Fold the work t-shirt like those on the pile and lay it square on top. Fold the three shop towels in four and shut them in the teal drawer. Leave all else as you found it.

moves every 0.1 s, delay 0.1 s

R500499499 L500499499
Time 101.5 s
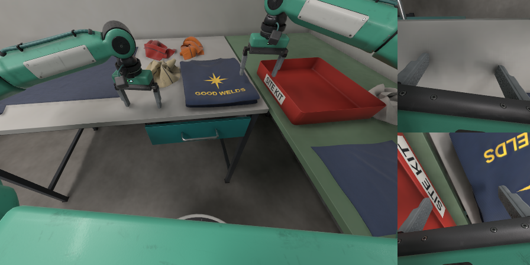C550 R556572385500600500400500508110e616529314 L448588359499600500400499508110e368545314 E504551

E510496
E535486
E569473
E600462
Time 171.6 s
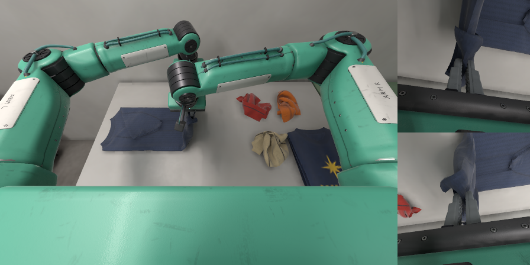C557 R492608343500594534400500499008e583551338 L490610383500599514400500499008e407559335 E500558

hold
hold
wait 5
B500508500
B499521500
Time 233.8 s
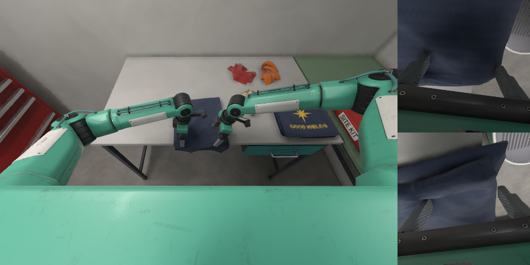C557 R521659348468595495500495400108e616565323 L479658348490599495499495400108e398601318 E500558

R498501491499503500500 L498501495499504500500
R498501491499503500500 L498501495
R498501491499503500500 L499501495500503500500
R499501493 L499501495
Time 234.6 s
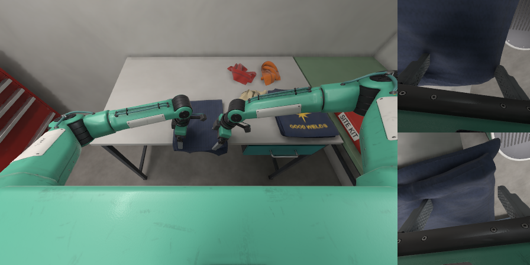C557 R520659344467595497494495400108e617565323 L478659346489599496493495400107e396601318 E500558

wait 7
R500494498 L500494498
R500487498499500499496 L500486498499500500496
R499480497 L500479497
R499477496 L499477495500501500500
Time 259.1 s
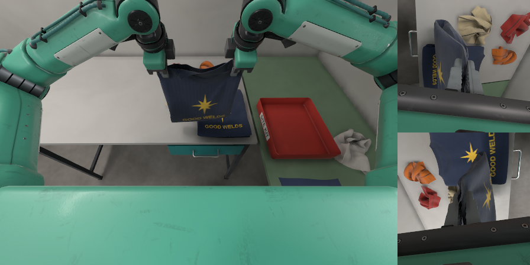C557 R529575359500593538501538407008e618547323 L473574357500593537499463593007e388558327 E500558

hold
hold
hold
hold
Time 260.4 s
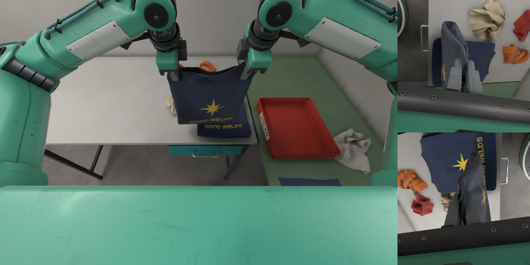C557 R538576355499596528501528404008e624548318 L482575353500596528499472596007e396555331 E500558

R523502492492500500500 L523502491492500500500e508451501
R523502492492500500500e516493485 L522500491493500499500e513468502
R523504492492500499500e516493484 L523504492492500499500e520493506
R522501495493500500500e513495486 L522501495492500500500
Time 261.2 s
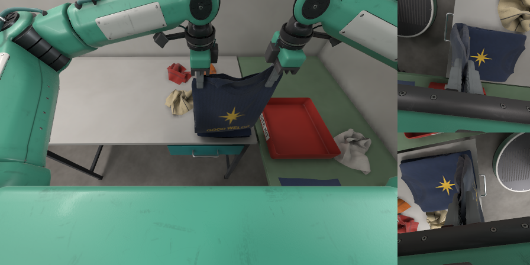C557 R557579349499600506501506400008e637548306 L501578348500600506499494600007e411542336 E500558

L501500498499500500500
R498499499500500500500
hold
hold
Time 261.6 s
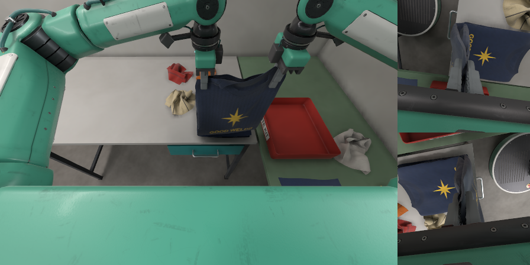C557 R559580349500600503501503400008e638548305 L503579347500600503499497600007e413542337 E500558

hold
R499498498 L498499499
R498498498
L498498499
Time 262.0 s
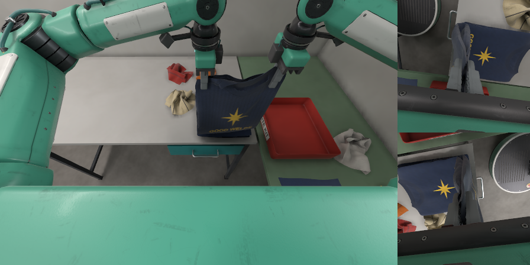C557 R559580349500600503500503400008e638548305 L503579347500600504499496600007e413542336 E500558

hold
hold
hold
hold
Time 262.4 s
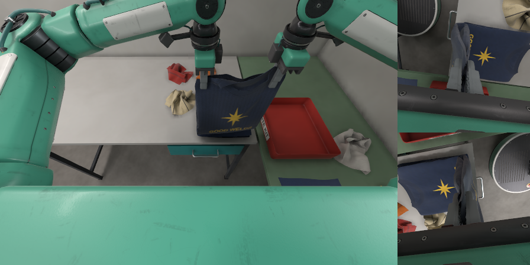C557 R559579349500600504500504400008e638548305 L503579348500600504499496600007e413542336 E500558

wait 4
R499498498 L498499498 B501500500
R498498496 L498499496 B502499500
R497499495 L497499495 B504498500
R497499493 L497500493 B506498500
R497499492 L497499492 B507498500
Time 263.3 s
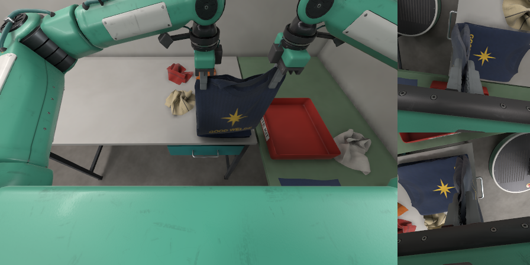C557 R559579348500600504500504400008e638548305 L503579347500600504499496600007e412542337 E500558

R495499491 L495499490 B508497500
R495499489 L494499489 B510496500
R495499487 L495499487 B512496500
R495499487 L495499487 B512495500
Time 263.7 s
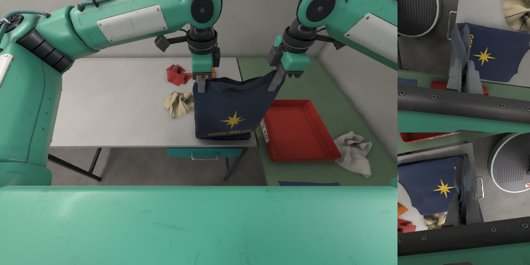C557 R557579345500600504501504400008e639548305 L501579343500600504499496600007e411543336 E500558

R494499486 L494499486 B513495500
R494499484 L494499484 B514495500
R493499484 L493499484 B515495500
R492499483 L492499484 B515494500
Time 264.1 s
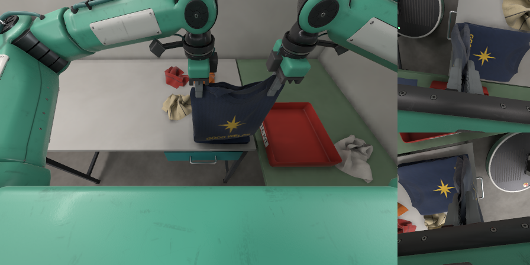C557 R555579339500600504501504400008e638548305 L499579338500600504499496600007e408543335 E500558

R493499483 L493499484 B515494500
R494499483 L494499483 B515494500
R494498483 L493499482 B516494500
R493499484 L493499483 B516494500
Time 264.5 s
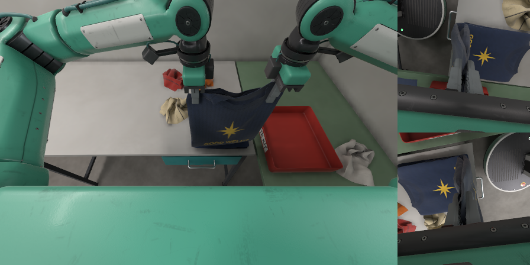C557 R553579332500600504500504400008e638547305 L497579331500600504499496600007e406543335 E500558

R493499485 L493499485 B515494500
R493499485 L494499485 B514494500
R494499485 L494499485 B513495500
R495499485e498495501 L494499485 B512495500
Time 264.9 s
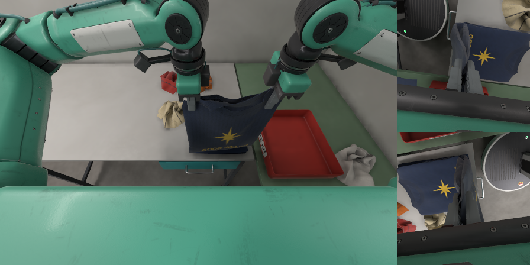C557 R550579326500600504501504400008e638547305 L494579325500600504499496600007e404543334 E500558

R495499487 L494499487499500500500 B512496500
R495499489 L495499488e496496498 B511496500
R495499490 L496499490e497498499 B509497500
R496499491 L496499492e498500499 B507497500
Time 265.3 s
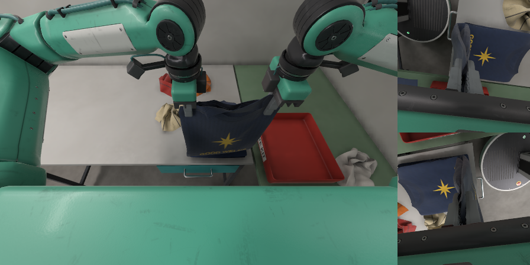C557 R548579321500600504501504400008e637545306 L492579320500600504499496600007e403541334 E500558

R497498491 L497499492 B506498500
R498498494 L497499493 B505498500
R498499496 B503499500
L498499497
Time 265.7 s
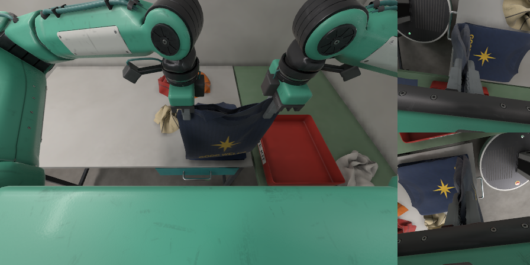C557 R547579318500600504500504400008e637544307 L491579317500600503499497600007e402541333 E500558

hold
hold
hold
hold
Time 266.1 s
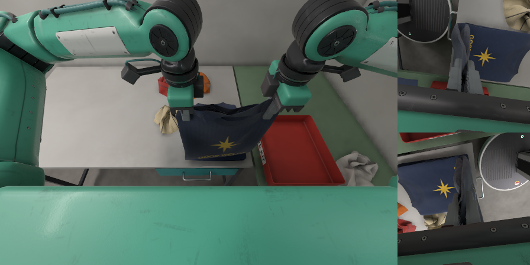C557 R547579318500600504500504400008e637544307 L491579316500600503499497600007e402541333 E500558

hold
hold
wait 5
R499502497 L499502499
R499505495499500500500 L499506499499500500500
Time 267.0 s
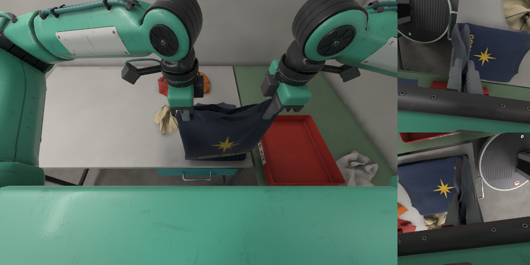C557 R547579318500600504500504400008e637544307 L491579316500600503499497600007e402541333 E500558

R498508494 L498509499
R498510494498500500500 L498511500498500500500
R498512494498500500500 L498512502498500500500
R499514496497500499500 L498513504497500499500
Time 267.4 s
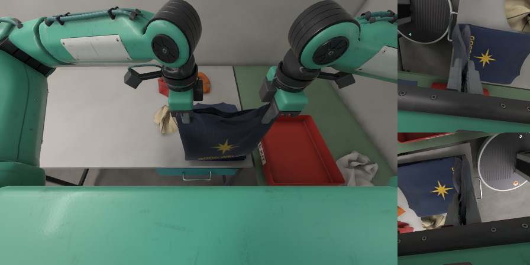C557 R547583316500600502501502400008e637546307 L491582317500600502499498600007e401544333 E500558

R499513503496500499500 L498512508496500499500
R499510512495500500500 L498510514495500500500
R499506518495500500500 L499507518496500500500
R499504520496500500500 L500505518496500500500
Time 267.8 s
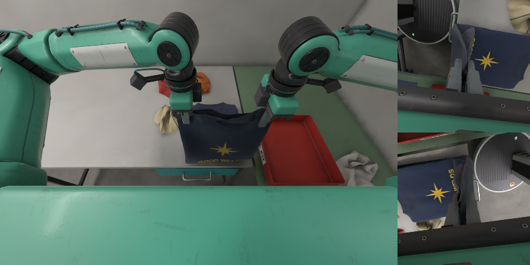C557 R546589318500600497501497400008e636550308 L490588321500600497499503600007e400549333 E500558

R499503519497500500500 L500504518496500500500
R499504519497500500500 L499504518496500500500
R499505519497500500500 L499506518497500500500
R499506519496500500500 L499507518496500500500
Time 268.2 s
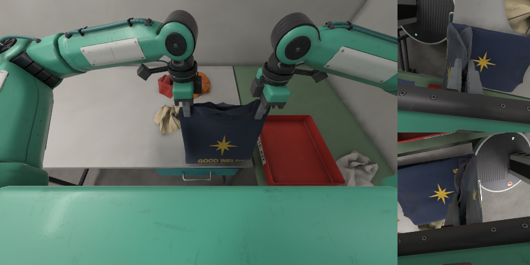C557 R546591327500600491501491400008e634552310 L490590329500600490499510600007e399552333 E500558

R499508518496500500500 L500509517496500500500
R499510517496500500500 L500510516496500500500
R500510516496500500500e493503506 L499511515496500500500
R499510516496500500500 L499511515496500500500
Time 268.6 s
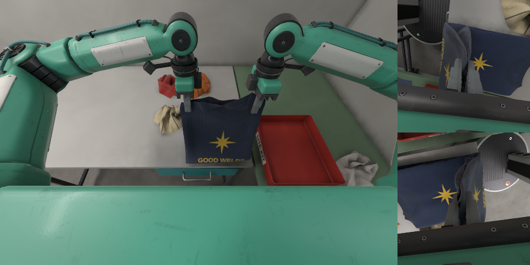C557 R546595335500599485501485401008e632555312 L490594337500599485499515599007e400556333 E500558

R499511516496500500500 L499512514496500500500
R499513516496500500500 L499513514496500500500
R499512516496500500500 L499512515496500499500
R499512515496500500500 L500513515496500499500
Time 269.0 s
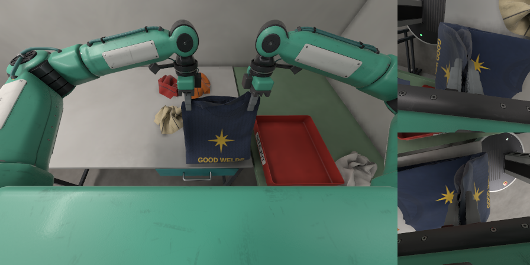C557 R546601343500598479501479402008e629558314 L490601344500598479499521598007e401560333 E500558

R499512515496500500500 L500513514496500500500
R499512515497500500500 L499513513496500500500
R500512515497500500500 L499513513496500500500
R500513514496500500500 L499513513496500500500
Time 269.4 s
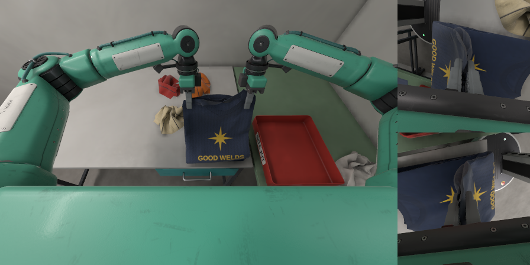C557 R546607350500596473501473404008e625561317 L490607351500596472500528596007e403564333 E500558

R499514514496500500500 L500513513496500500500
R499514515496500499500 L500514513496500500500
R499514515496500499500 L499514513496500500500
R499514514496500500500 L499515513496500500500
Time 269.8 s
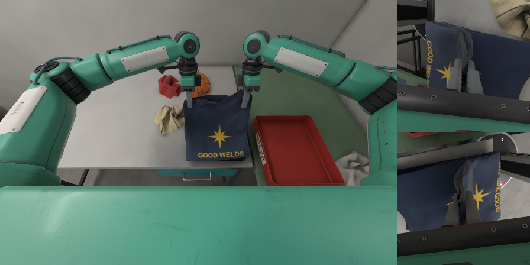C557 R546613357500594467501467406008e621564320 L490613357500594467500533594007e407567334 E500558

R499514513497500500500 L499515512497500500500
R499514513497500500500 L500515512497500500500
R499515513497500500500 L499515512497500500500
R499515513497500500500 L499515511497500500500e512505503
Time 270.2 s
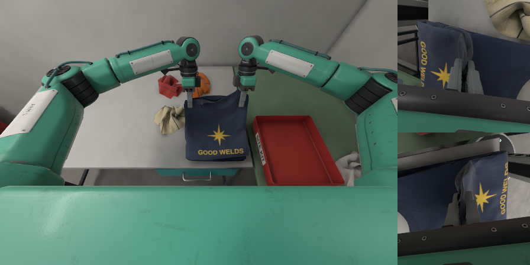C557 R546620363500592462501462408008e616567323 L490620363500592462499538592007e411571335 E500558

R500515513496500500500e485505509 L499515511496500500500e513504503
R499515513496500500500 L500515512496500500500
R499514513497500500500 L500515511497500500500
R499516512497500500500 L500516511497500500500
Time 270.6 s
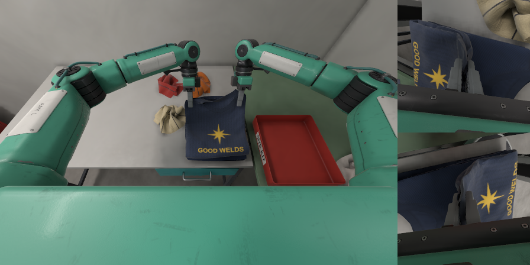C557 R546625369500590457501457410008e611569326 L490625368500590456500544590007e416572336 E500558

R500516512497500500500 L499516511497500500500
R500516511497500500500 L499516510497500500500
R499516511497500500500 L499516510497500500500
R499516511497500500500 L500516509497500500500
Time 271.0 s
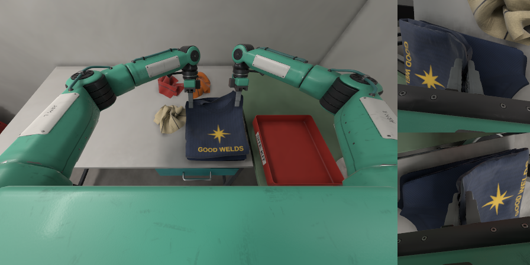C557 R546633375500588452501452412008e604572328 L490633373500588452500548588007e422575336 E500558

R499515510498500500500 L500515508497500500500
R499513508498500500500 L499513507
R500512506498500499500 L499511506498500500500
R499510505 L499510505
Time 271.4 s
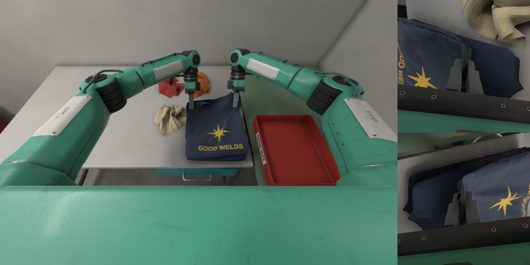C557 R546640379500586449501449414008e597576331 L490639377500586449500551586007e429578336 E500558

R500508504499500500500 L500508504499500500500
R500505503 L499505502499500500500
R500502501 L499502500
hold
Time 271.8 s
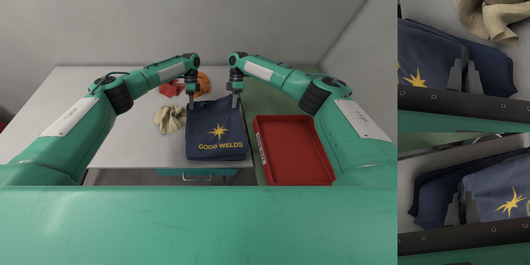C557 R546644382500585447501447415008e592578332 L490643380500585447500553585007e433580336 E500558

hold
hold
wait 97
R499505503498500500500 L500505500499500500500
R499510507 L500511502498499500500
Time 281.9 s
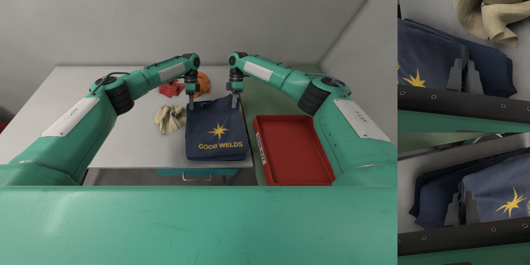C557 R546644382500585447501447415008e592578332 L490644380500585447500553585007e434580336 E500558

R499513507498500499500 L500514504497500500500
R500513506498500499500 L499512505498500500500
R500511504 L500510503
R500509504500500500512 L499509503501500501512
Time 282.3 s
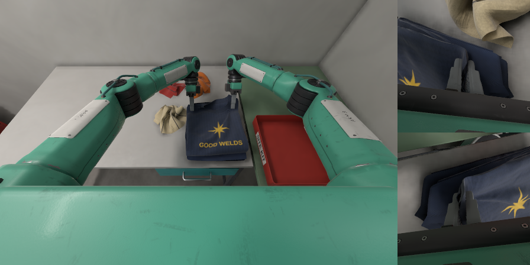C557 R546649385501583444501444417008e584580334 L490648382501583444500556583008e441582336 E500558

R500507504502500500500 L499507504
R500504504504500499516 L499504504503500500516
R500499504506500500500 L500501504506500500500
R500498505507500500500e509493500 L499501506508500500503
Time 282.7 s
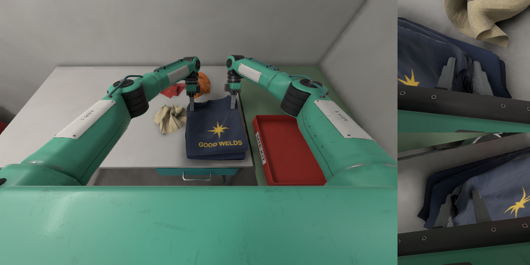C557 R546650387501583445501445417030e581581335 L490649384500583445499555583029e445582336 E500558

R500497509509500500500 L499499509510500500500
R499495512511500500500 L499498512511499500500e488491502
R500494514512500500500 L499496514512499500500
R499493514512500500500 L499493514512500500497
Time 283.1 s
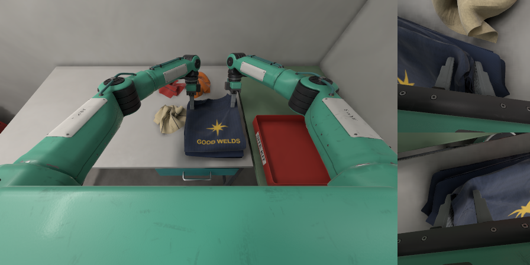C557 R546649391501590456500456410030e586577334 L490649388500590456499544590032e438579336 E500558

R500493514512500500500 L499492515513500500500
R499492514512500501497 L499492515513500499497
R499491514512500501500 L500491514512500499500
R500490514512500500500 L499490514511500500500
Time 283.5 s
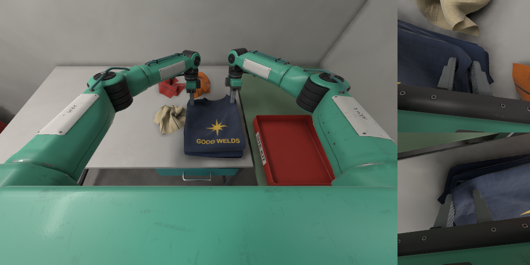C557 R546647397500596472501472404028e591575333 L490646394500596473499527596026e433576337 E500558

R500488513511500500500 L500488513511500500500
R500485511510501500500 L499485511510500500500
R499481509509500500500 L499481508508500500500
R499478506508500500500 L499478506507500500503
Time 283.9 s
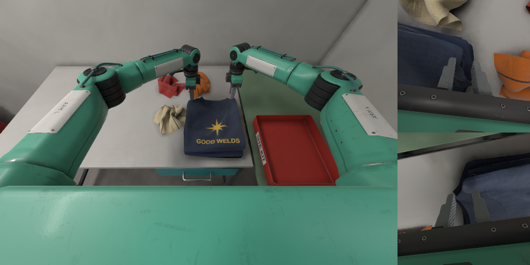C557 R546642403500599488500488401027e595572332 L490642400500599488499512599026e429572337 E500558

R500475503507500500500e508486499 L500475503507500500500
R500475500506500500500 L500474500507500500500
R500483498504500500500 L499483499
R500494498 L499494499
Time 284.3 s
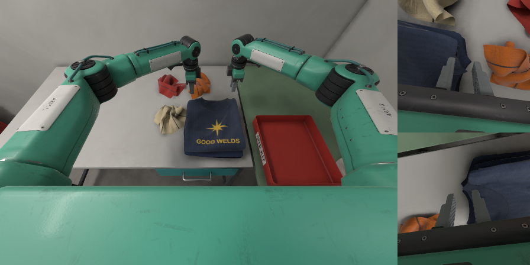C557 R546633406500600499501499400027e600566331 L490632402500600499499501600029e424567338 E500558

R499499500 L500499499500500500500
hold
hold
R499498495 L499499500501498499500
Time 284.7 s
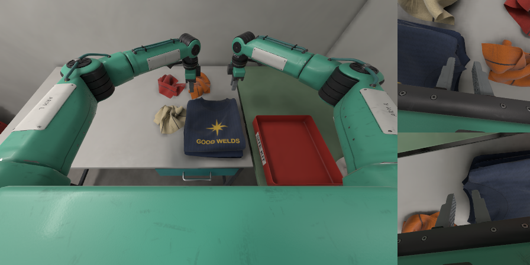C557 R546632406500600500500500400027e601566331 L490631402500600500499500600029e423567337 E500558

R499498493501500500503 L499499501501495499500
R498498491503500500500 L498500502501493498500
R498497489503500500500 L498500504501492497503
R498497486503500500500 L498500505501490497500e501500500
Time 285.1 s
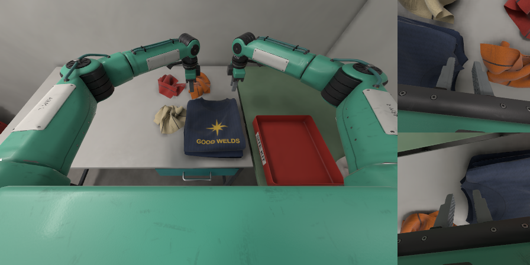C557 R545631404500600502500502400030e603566330 L490631403502600501493499600029e422567337 E500558

R497497485504500500503 L498501505502488497500
R497497485504500500500 L498501505502488497500
R497496485503500500500 L499502505502488496500
R497496485503500500500 L499503505502488496500
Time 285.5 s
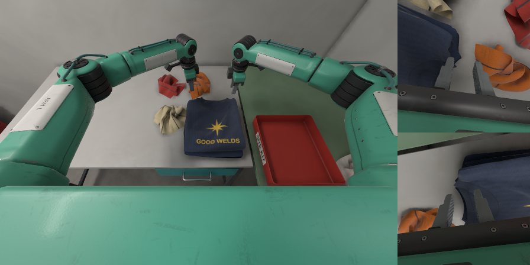C557 R544630398500600507501507400033e609565327 L489631406506600504477497597032e421567337 E500558

R497497485504500500504 L499504505502488497503
R497497485504500500500 L500504506502488497500
R497497485503500500500e507497496 L500504506502488496500
R497497485503500500500 L500505505502488496500
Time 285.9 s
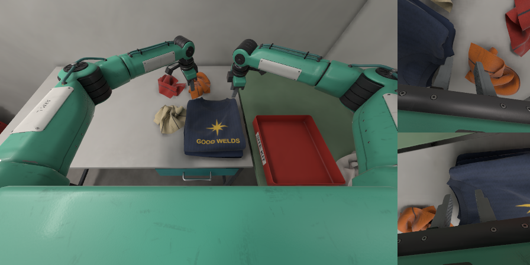C557 R543629392500599513501513401037e614565325 L489633409509599508459496591035e420569337 E500558

R496496485504500500503 L500505505501488497503
R497497485504500500500 L500506505501488497500
R498497485504500500500 L501506505502489497500
R497497485503500501500 L500507506502488497500
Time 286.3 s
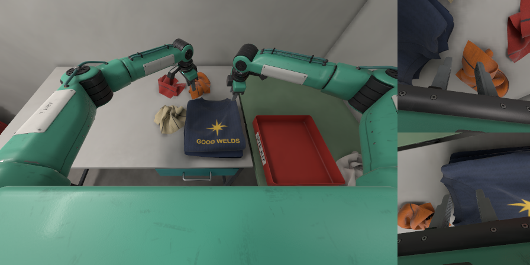C557 R542628386501598519500519402040e618564322 L489636412513598512443497582038e420572336 E500558

R496496485503500500504 L500507506502488496500
R496496485504500500500 L501508506502488496500
R496496485504499500500 L501509505502488497504e505504500
R497497485503500500500 L501508505502488497500
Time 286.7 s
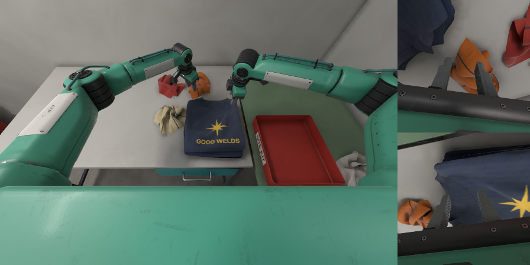C557 R541627380500597524500524403044e621564320 L490640415515597517430498571038e420575336 E500558

R498497485503500500504 L501508506502488496500
R497496485504500500500 L501513506503488497500
R497496485504500500500 L501516505503489497500
R497497486503500500500 L501520505503490498500
